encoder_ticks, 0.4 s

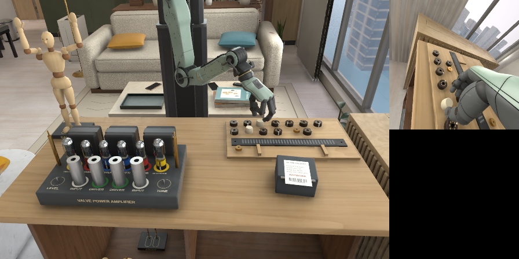R joints -47 2 123 1 -87 -1, 384 367 63, 0 0 -100, 65 76 0, 38, tips 20 27 148, 30 85 149, 8 84 150, -13 49 80. Torso joints 622. Base. Camera 1511 185 703, -84 -7 -53, -6 100 -4
1508,2067,3443,2063,1057,2031,38,20,27,148,30,85,149,8,84,150,-13,49,80,622,0,0,2048

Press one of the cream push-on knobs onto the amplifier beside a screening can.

1510,2062,3436,2064,1069,2029,38,20,27,148,30,86,149,8,84,150,-13,49,80,622,0,0,2048
